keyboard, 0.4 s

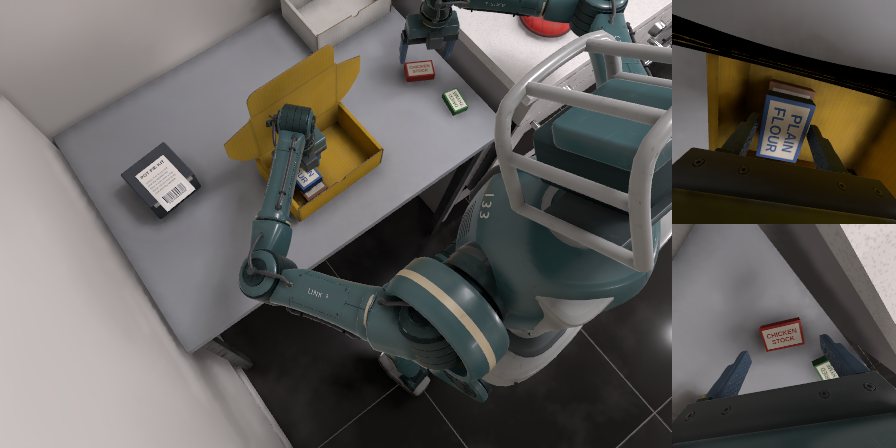R 219 1048 809, 0 100 0, 99 0 12, 96. L -71 1078 517, 0 100 -1, 78 1 62, 67. Base. Camera 1121, 1 94 34, 100 -1 0

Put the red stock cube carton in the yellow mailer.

L> a1 r31 s1
